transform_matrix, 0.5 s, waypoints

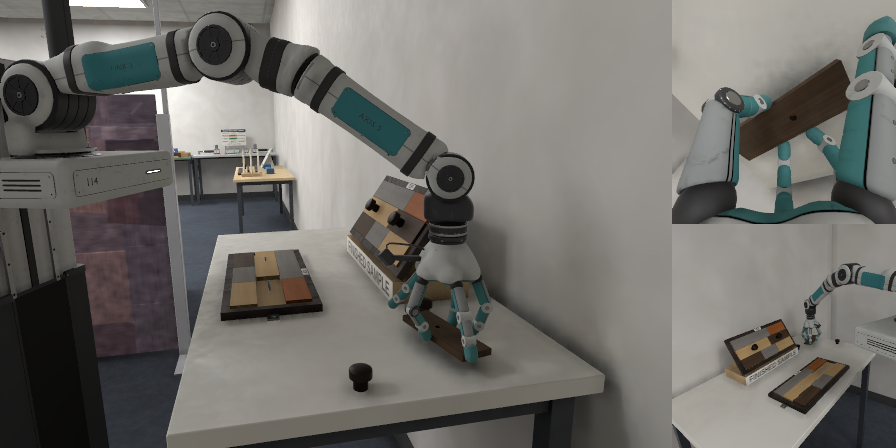R 767 -15 37, 1 0 -100, 83 56 0, 59, tips 0 -37 147, 109 -35 133, 22 31 147, -22 30 146, -107 -35 134. Base. Camera 723 -730 364, -18 96 -21, 98 18 -2
matrix: -0.558 0.830 0.006 0.767 0.830 0.558 -0.004 -0.015 -0.007 0.002 -1.000 0.037; gripper: 0.059; thumb: 0.000 -0.037 0.147; index: 0.109 -0.035 0.133; middle: 0.022 0.031 0.147; ring: -0.022 0.030 0.146; little: -0.107 -0.035 0.134
base: 0.000 0.000 0.000

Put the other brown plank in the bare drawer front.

matrix: -0.509 0.861 0.003 0.677 0.861 0.509 -0.002 0.029 -0.003 0.002 -1.000 0.071; gripper: 0.055; thumb: 0.000 -0.034 0.146; middle: 0.022 0.030 0.146; ring: -0.021 0.028 0.146; little: -0.106 -0.035 0.134
